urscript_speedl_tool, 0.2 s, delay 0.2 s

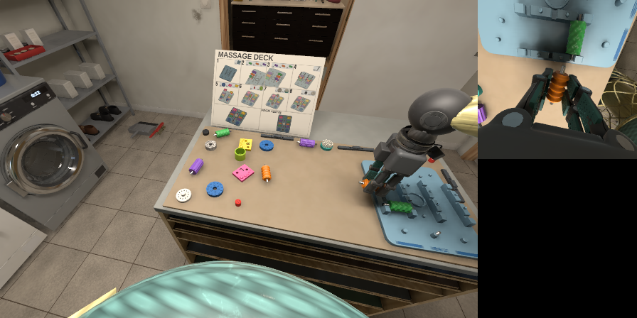R 375 442 323, -1 100 0, -34 0 -94, 28. Camera 537, 0 73 69, 100 0 0

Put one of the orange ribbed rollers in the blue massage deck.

speedl(in_tool([0.125, -0.032, 0.035, 0.01, 0.01, -0.18]), a=5)
rq_move(212)
